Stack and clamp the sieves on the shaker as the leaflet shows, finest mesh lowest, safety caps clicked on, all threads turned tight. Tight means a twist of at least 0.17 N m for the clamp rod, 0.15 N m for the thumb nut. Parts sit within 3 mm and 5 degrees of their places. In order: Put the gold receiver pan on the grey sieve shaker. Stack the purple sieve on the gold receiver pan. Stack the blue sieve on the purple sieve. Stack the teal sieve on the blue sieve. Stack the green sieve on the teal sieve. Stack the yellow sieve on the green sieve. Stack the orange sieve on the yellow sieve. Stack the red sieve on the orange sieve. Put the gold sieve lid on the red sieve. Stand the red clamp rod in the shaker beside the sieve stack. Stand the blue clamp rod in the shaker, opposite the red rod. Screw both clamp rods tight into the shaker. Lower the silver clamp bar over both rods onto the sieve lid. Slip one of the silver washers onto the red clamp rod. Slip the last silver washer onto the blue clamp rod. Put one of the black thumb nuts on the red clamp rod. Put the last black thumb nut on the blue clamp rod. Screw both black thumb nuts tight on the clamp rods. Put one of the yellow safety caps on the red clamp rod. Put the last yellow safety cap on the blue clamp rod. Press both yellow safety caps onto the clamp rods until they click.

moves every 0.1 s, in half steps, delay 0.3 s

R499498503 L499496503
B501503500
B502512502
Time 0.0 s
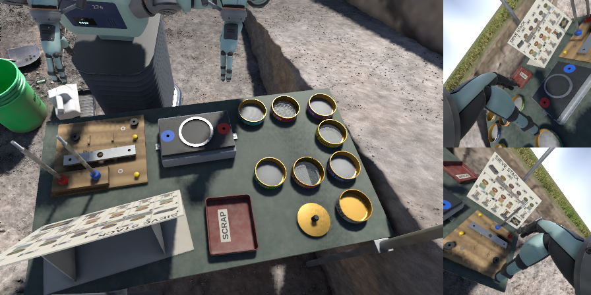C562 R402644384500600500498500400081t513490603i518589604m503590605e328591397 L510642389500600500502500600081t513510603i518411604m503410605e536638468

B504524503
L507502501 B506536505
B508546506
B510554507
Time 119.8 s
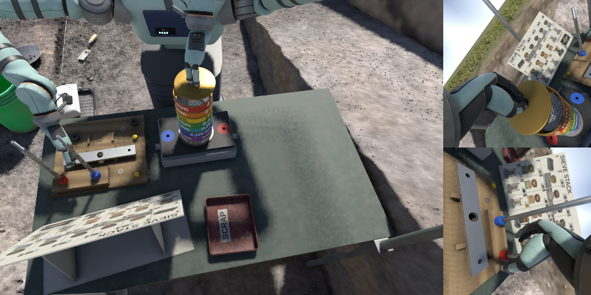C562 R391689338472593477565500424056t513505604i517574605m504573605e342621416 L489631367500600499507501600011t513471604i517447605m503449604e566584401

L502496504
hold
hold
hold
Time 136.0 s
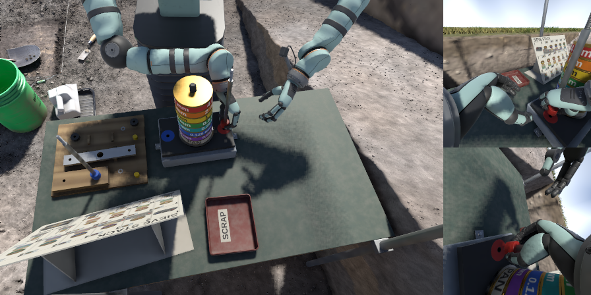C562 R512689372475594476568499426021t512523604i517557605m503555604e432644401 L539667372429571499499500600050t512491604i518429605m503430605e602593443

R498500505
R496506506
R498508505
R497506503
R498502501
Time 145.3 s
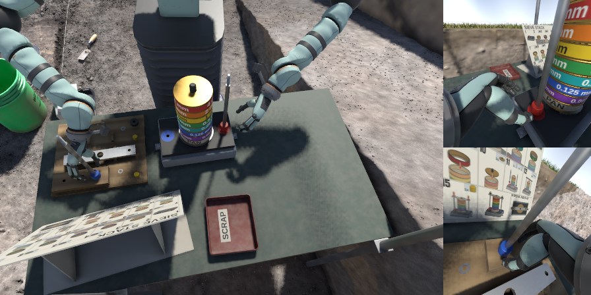C562 R407702332523596484443500418044t513512605i517568606m504570605e363623403 L523683371429571500500500600050t512491604i518429605m503430605e599624445

Rt499495500i500502500m500499500
Rt500500501i500498500m500498500
Rt500504501i500493500m500493500
Rt500511500i500488500m500488500
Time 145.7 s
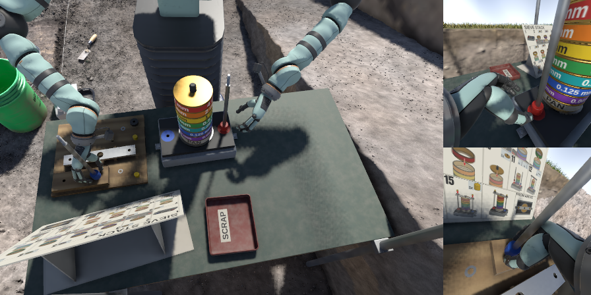C562 R410704330523596484443500418036t513517604i517564605m504567605e366626402 L523683371429571500500500600050t512491604i518429605m503430605e599624445

Rt500511500i500489500m500488500
Rt500500499i500499500m500495500
R501498502t501509497i500493497m500501499
Rt502519494i500488496m500499498
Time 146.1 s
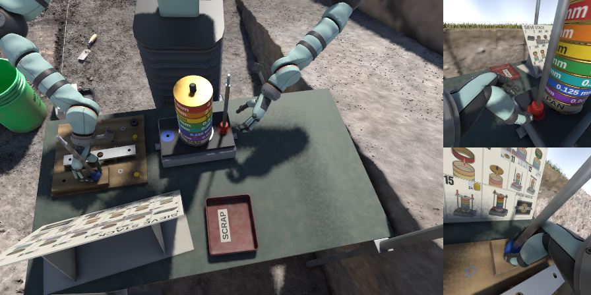C562 R410704330523596484443500418023t513522605i518557606m504557605e366626402 L523683371429571500500500600050t512491604i518429605m503430605e599624445

hold
Ri499488497m500496499
Ri499487496
Ri499486496
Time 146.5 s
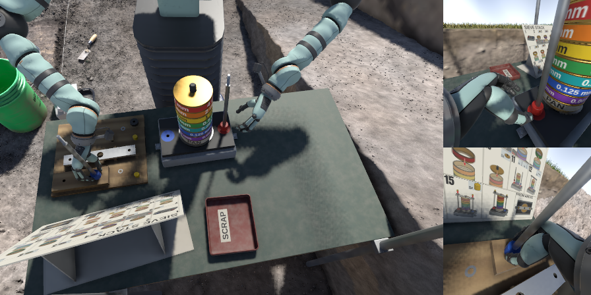C562 R410704330523596484443500418021t513523604i518556605m503557605e366626402 L523683371429571500500500600050t512491604i518429605m503430605e599624445

hold
hold
R501478502
R504460505500498500500
R524454516500490500500t503518494i499486495m500495498
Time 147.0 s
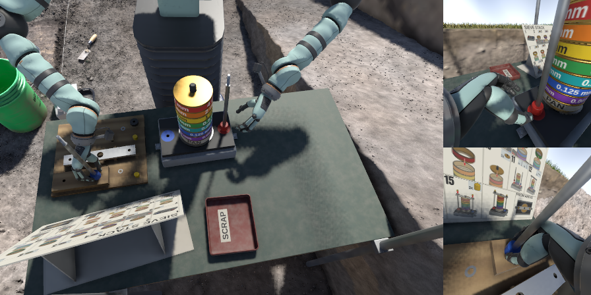C562 R410704330523596484443500418021t512523604i518556606m503557605e366626402 L523683371429571500500500600050t512491604i518429605m503430605e599624445

R547458530500480500500
R567464541500472500500e500484494
R582470550500466500500t503521493i498484495e506488489
R587474552500464500500t504523492i498483494m501494498e511494489
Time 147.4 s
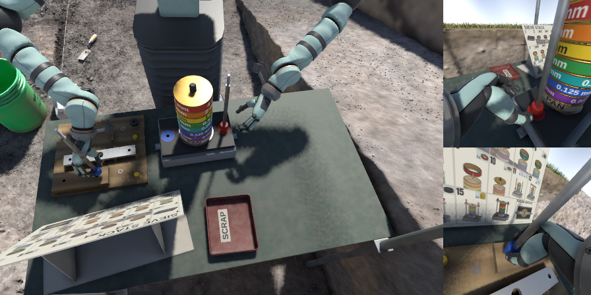C562 R413697332524596485448500415021t512523604i519556606m503556605e364623402 L523683371429571500500500600050t512491604i518429605m503430605e599624445

R587476552500464500500t504524491i499482494e516498487
R588476554500462500500e519498483
R586476555500462500500i499482493e525500481
R585476553502464499500e528500479
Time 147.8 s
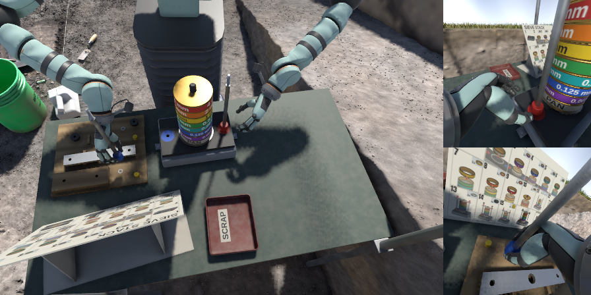C562 R431691343526596491471500404021t513523604i517556605m503556605e365620401 L523683371429571500500500600050t512491604i518429605m503430605e599624445

R585476551502464499500e534498477
R582480550500464500500e537500475
R573484545500468500500e536502478
R548502532500480500500e529508488
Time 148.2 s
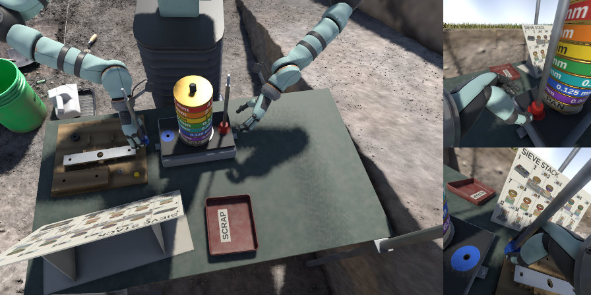C562 R450687355527596499498500400020t513523604i518556605m504556605e370620397 L523683371429571500500500600050t512491604i518429605m503430605e599624445

R523514514500492500500
R507510506
R500502504
hold
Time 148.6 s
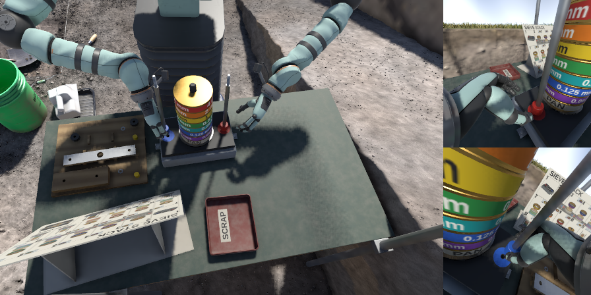C562 R464687363526596504517500402020t513523604i518556605m504556605e377621393 L523683371429571500500500600050t512491604i518429605m503430605e599624445

hold
R496500502
R496506502
R498508501
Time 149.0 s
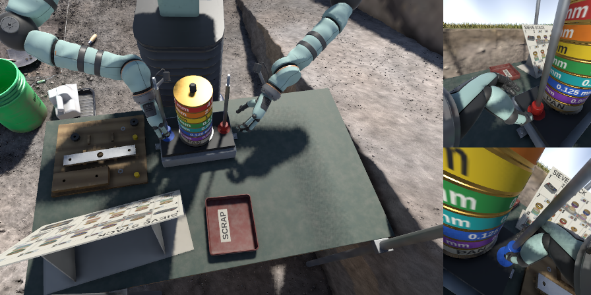C562 R465688363526596505518500402020t513523604i518556605m504556605e378623393 L523683371429571500500500600050t512491604i518429605m503430605e599624445

R499508503
hold
hold
hold
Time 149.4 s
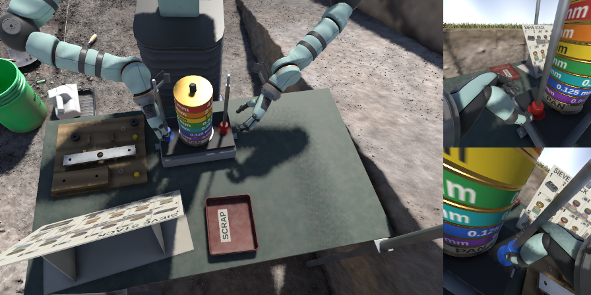C562 R464690363526596505518500402020t513523604i518556605m504556605e378624393 L523683371429571500500500600050t512491604i518429605m503430605e599624445

hold
R498500501
R498504501
R499504503
R499504503
hold
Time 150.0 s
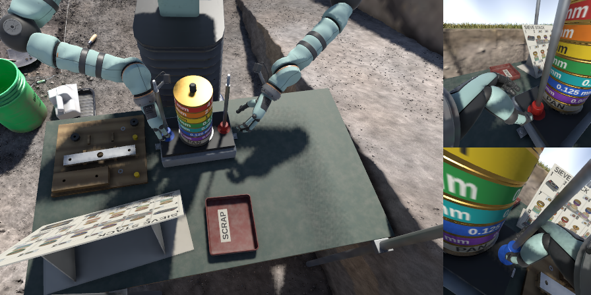C562 R464691363526596505518500402020t513523604i518556605m504556605e378625394 L523683371429571500500500600050t512491604i518429605m503430605e599624445

hold
hold
R496500502499498498500 L490504502t500497500i500502500
R496502502t502518494i499486496m500496499 L482514503500498500500t501492500i500505500m500502500
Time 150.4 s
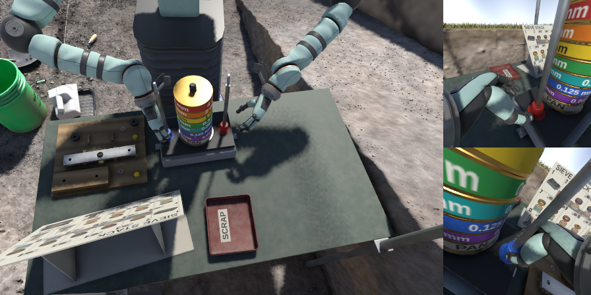C562 R464692363526596505518500402020t513523604i518556605m504556605e379626394 L523683371429571500500500600050t512491604i518429605m503430605e599624445

R498500501t501506499i500495499m500499500 L479518502t500497500i500504500m500504500
Rt500499500i500501500m500501500 L477518503t500495500i500503500m500503500
Rt500499500i500501500m500502500 L477518501t500499500i500502500
Rt500499500i500502500m500502500 L477520501t500496500i500505500m500505500
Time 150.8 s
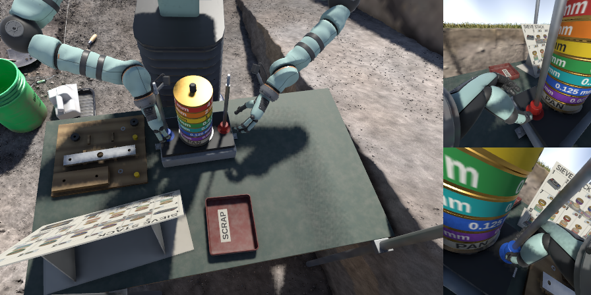C562 R464693363527596505519500402021t513523604i517556605m504556605e378626394 L521685371429571499499500600046t513489604i518431605m503430605e598627446

Rt500498500i500502500m500503500 L477518503
R499498503m500501500 L479516502t500496500i500505500m500505500
L481514501t500501500i500501500m500500501
R499498503501500497500t500499500 L484512503t500495500i500504500m500501500
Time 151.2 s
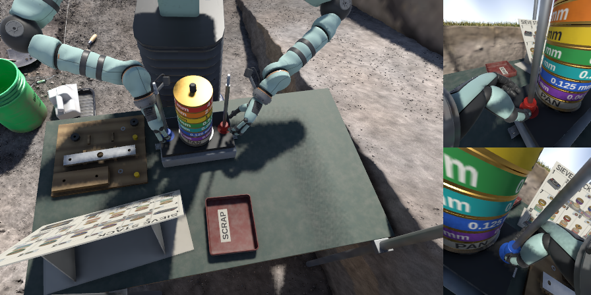C562 R464693363527596505518500402025t513521605i518558606m503558605e378626394 L516690371429571499499500600038t513485604i518435605m503434605e594634446

R498498501504498490500 L490506502t500499500i500501500m500502500
R496498500506494482500 Lt500496499i500503499
R495500498505490476500 Lt501490498i500507499m500505499
R495502498507490471500 L500496504t500501500i500499500m500501500
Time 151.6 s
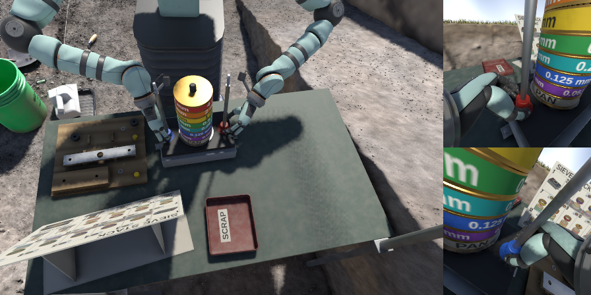C562 R464693363527596505518500402028t513519605i518560606m503559605e378626395 L512694372429571499499500600032t513482604i518440605m503437605e591640446

R493502499507490471500m500501501 L513496516
R494500500507490471500 L524498525
R496500500507490471500 L505498517
R496502500508490473500 L478498505
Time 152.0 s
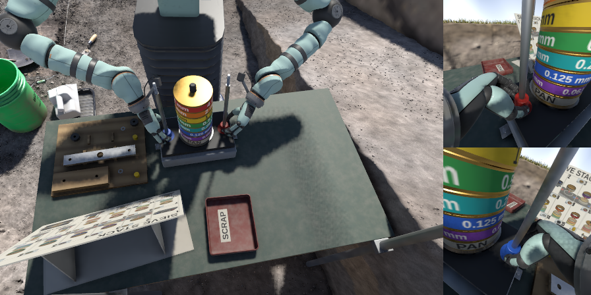C562 R464694363543590512524501403028t513519605i518560606m503559605e373627398 L512694372429571499499500600025t513479604i518442605m503441605e591640446

R496502500506492474500 L462498503i499507500m500501500e483522490
R494502496506492478500 L458498505i499509499
R487502484505496487500t499501500m500501500 L470498486i500509499m501506499
R482500473 L490498465m501508498
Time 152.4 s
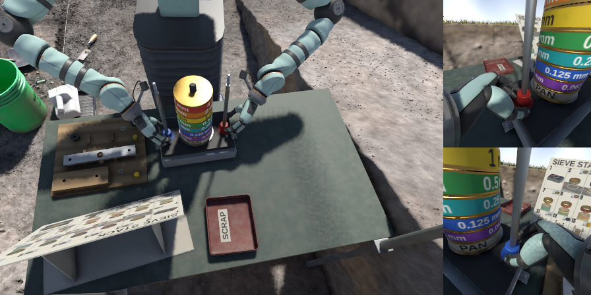C562 R464694362559578521532501405029t513519605i518560606m503560605e369627401 L513694374429571499498500600033t513481604i518434606m503437606e592640449

R500500485500500500500 L512498473i500499500m500504499
R522498506t500503499 L529498492m499500500
R535498516t501504500m499502501 L540496498t499498500i500497500
R539498516t504506500 L540496498t496495500m500499501
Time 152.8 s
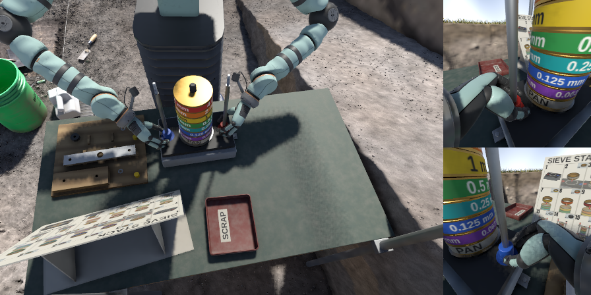C562 R461694359567570525535500406030t512517605i518560606m504559605e369626400 L508694370429571499499500600027t513481604i518443605m504441605e589642444

R523500529 L528496521t496491499
R499500539t505510499 L509498542t497490499
R478500525t502504499 L485498532t500497500
R468500502t500499500 L467496510t501500500
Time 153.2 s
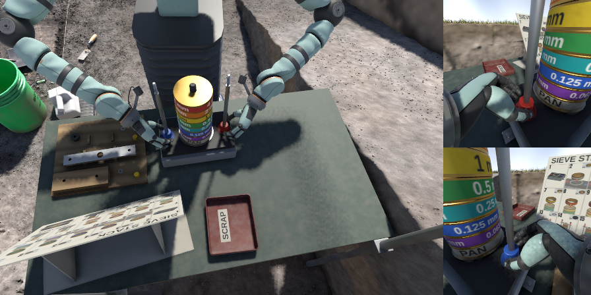C562 R466694361566570525536500407034t510513605i518560606m503560605e371628400 L514694369429571499499500600034t514487605i518441605m503441605e592637443

R460502493m500496499 L456496503t501502500
R457502492m499494498 L454498504i501506500
R477500477i499495499m499494499 L467498488i501507500m501504499
R506498463i499494499 L486498467
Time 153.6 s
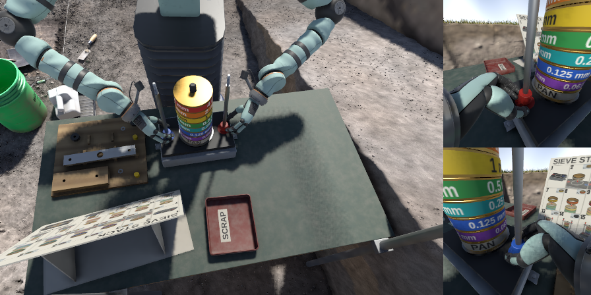C562 R465694365566570525536499407029t514521604i518561606m504565606e368629403 L514694374429571498498500600030t512479605i517435605m503439606e592639448

R526498478i500498499 L512498473i500501500m500503499
R532500504 L532498493i499499500m500501500
R537498515i500501500m500502501 L540496498m500499500
R540500518m500502501 L540496498t497495499i500499500m500499500
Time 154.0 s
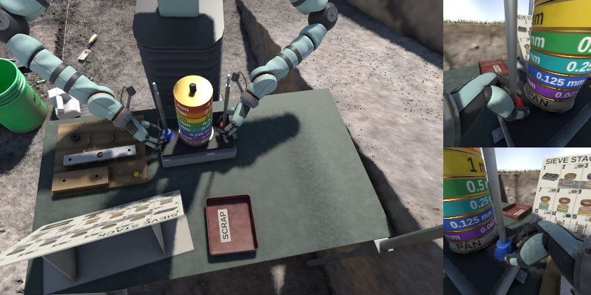C562 R460694360567570525536500407026t513520605i517559605m503557605e369626400 L508694370429571499499500600027t512481604i518442605m504440605e588643444

R523500529t504507500m500502501 L528498521t497492499
R497500540t504508499m500503500 L509498542t498490499
R476500525t501503499m500502500 L485496532t500497500
R466500501m500501500 L467496510
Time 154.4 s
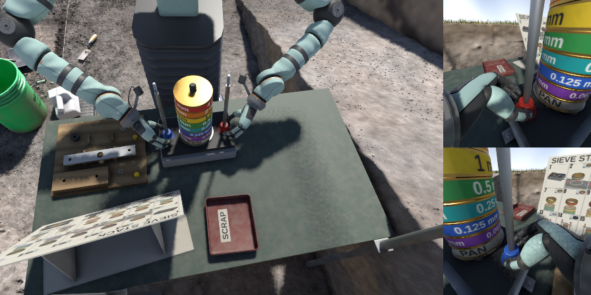C562 R466694361566570525536500407033t511513605i517559605m503557605e372628400 L514694369429571499499500600034t514487605i518441605m504440605e592637443

R458500494t499499500m499497500 L456496503t501502500
R457500492i500498500m499494499 L454498504i500507499
R479500476i500495500 L469496487i500507499m500504500
R506500463i500494500m499496500 L490496465m500507499
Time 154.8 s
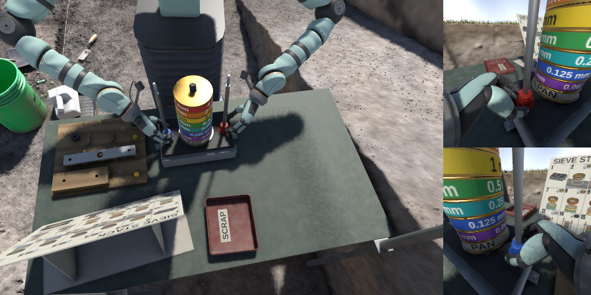C562 R465694365566570525536500407030t514520604i517560605m504565606e368630403 L515694374429571499498500600029t512479604i517436606m504440605e592640449

R524498479i500498499m499499500 L514498472i500500501
R530498505 L532500493i500499500m500501500
R537498515i500501500m499503501 L539498499t498498500i500499500m500499500
R540500518 L539496499
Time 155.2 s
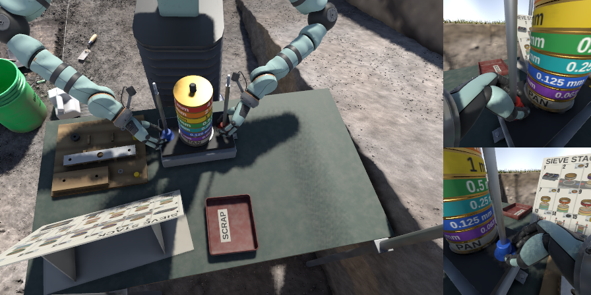C562 R460694360567570525536499407027t513519604i518559606m504557605e369626400 L508694370429571499499500600028t513481604i518442605m503440605e588643445

R523500529t505507500m500503501e498522512 L528498521t496491499
R497500540t505509500 L511498541t497491499
R476500525t502504500m500503501 L485496532t499497499
R467500503t500501500 L467496510t501500500
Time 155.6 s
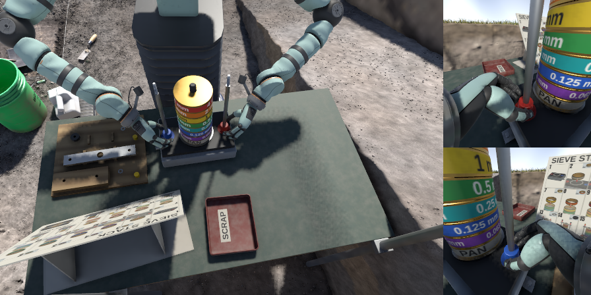C562 R466694361566570525536500407033t510513604i518560605m503557604e372628400 L514694369429571499499500600034t514487605i518441605m503441605e592638444

R458500494t499499500m499497500 L456496503t501502500
R457500492t499498500m499495499 L454498504i501507499e481524491
R476500475i499495499m499494499 L468498485i500508499
R503500462i499494499 L488498466m501507499
